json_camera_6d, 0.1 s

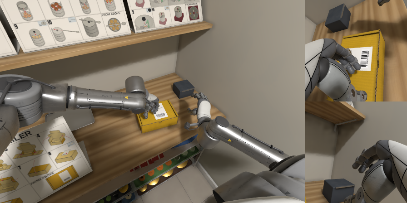R 212 9 743, -22 -15 96, 39 -92 -5, 61, tips 12 13 135, 25 90 136, 7 90 135, -11 90 131. L -12 65 735, -10 79 60, -59 44 -67, 45, tips 14 -20 134, 25 -82 135, 7 -82 135, -11 -82 132. Base. Head -23 45. Camera 700, 0 -71 -71
{"right": {"position": [0.212, 0.009, 0.743], "rotation": [-0.893, -0.369, -0.257, 0.394, -0.918, -0.053], "gripper": 0.061, "thumb": [0.012, 0.013, 0.135], "index": [0.025, 0.090, 0.136], "middle": [0.007, 0.090, 0.135], "ring": [-0.011, 0.090, 0.131]}, "left": {"position": [-0.012, 0.065, 0.735], "rotation": [0.798, 0.426, -0.426, -0.594, 0.438, -0.675], "gripper": 0.045, "thumb": [0.014, -0.020, 0.134], "index": [0.025, -0.082, 0.135], "middle": [0.007, -0.082, 0.135], "ring": [-0.011, -0.082, 0.132]}, "base": [0.000, 0.000, 0.000], "head": [-0.402, 0.780]}

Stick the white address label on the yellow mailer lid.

{"right": {"position": [0.212, 0.009, 0.743], "rotation": [-0.893, -0.369, -0.256, 0.394, -0.917, -0.053], "gripper": 0.069, "thumb": [0.011, 0.008, 0.135], "index": [0.025, 0.094, 0.136], "middle": [0.007, 0.093, 0.135], "ring": [-0.011, 0.095, 0.131]}, "left": {"position": [-0.052, 0.067, 0.715], "rotation": [0.798, 0.424, -0.429, -0.594, 0.432, -0.678], "gripper": 0.050, "thumb": [0.013, -0.018, 0.134], "index": [0.025, -0.084, 0.135], "middle": [0.007, -0.083, 0.135], "ring": [-0.011, -0.085, 0.132]}, "base": [0.000, 0.000, 0.000], "head": [-0.402, 0.780]}
